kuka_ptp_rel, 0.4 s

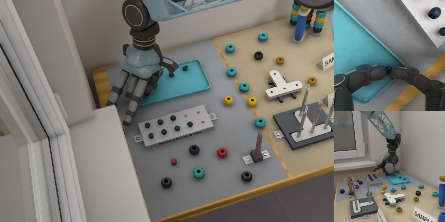R joints -9 64 38 70 -26 58 -92, 752 443 794, -15 15 -98, -70 68 21, 8, tips 0 -18 158, 30 119 162, 0 13 160, -30 121 160. Torso joints 448. Base. Camera -47 462 1715, 62 -6 -78, -19 -98 -8

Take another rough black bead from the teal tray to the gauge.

PTP_REL {A1 0.22, A2 -1.05, A3 0.34, A4 0.08, A5 0.39, A6 0.94, A7 -0.02}
GRIP(0.0)
SET_thumb({thumb_x 0.0, thumb_y 1.6, thumb_z -0.1})
SET_index({index_x 0.0, index_y -1.4, index_z 0.7})
SET_ring({ring_x 0.0, ring_y -7.5, ring_z 5.1})
